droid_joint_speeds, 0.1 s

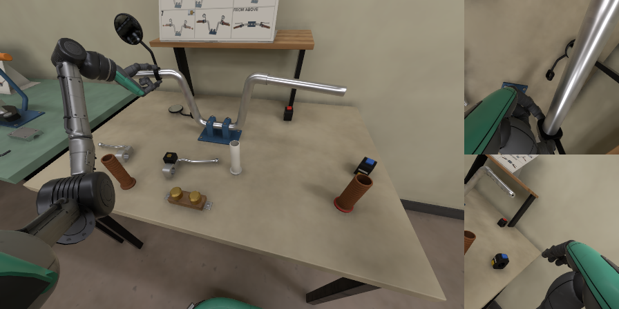R joints 4 30 57 129 -100 89 156, 399 -419 217, 44 16 -88, 83 30 47, 96, tips 15 -12 123, 21 106 124, 4 106 125, -13 107 122, -28 104 102. L joints 57 29 17 78 49 -92 139, 681 426 253, 88 -47 0, -1 -2 100, 19, tips 15 -23 124, 16 -68 125, 7 -45 63, -10 -44 56, -22 -42 51. Torso joints 191. Base. Head 14 34. Camera 168 22 459, 68 20 -71, 24 -97 -5

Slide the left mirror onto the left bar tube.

[0.00, 0.00, 0.00, 0.00, 0.00, 0.00, 0.00, 0.00, 0.000, 0.000, 0.000, 0.000, 0.000, 0.000, 0.000, 0.000, 0.000, 0.000, 0.000, 0.000, 0.000, 0.000, 0.000, 0.00, 0.00, 0.00, 0.00, 0.00, 0.00, 0.00, 0.96, 0.000, 0.000, 0.000, 0.000, 0.000, 0.000, 0.000, 0.000, 0.000, 0.000, 0.000, 0.000, 0.000, 0.000, 0.000, 0.000, 0.000, 0.000, 0.00, 0.00, 0.00]
